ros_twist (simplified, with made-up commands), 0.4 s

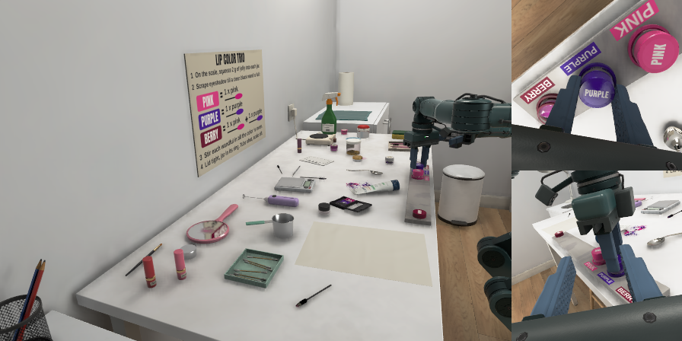R 386 -87 110, 48 88 0, 88 -48 -1, 46. L 463 14 42, 1 0 -100, 75 66 0, 33. Base. Camera 467 1335 458, 41 -85 -32, -91 -42 -5

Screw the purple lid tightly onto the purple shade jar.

right_twist: {linear: {x: 0.005, y: 0.009, z: -0.001}, angular: {x: 0.00, y: 0.00, z: 0.00}}
right_gripper: {position: 0.046}
left_twist: {linear: {x: -0.001, y: -0.003, z: 0.027}, angular: {x: 0.02, y: 0.01, z: 0.07}}
left_gripper: {position: 0.000}
cmd_vel: {linear: {x: 0.000, y: 0.000}, angular: {z: 0.000}}
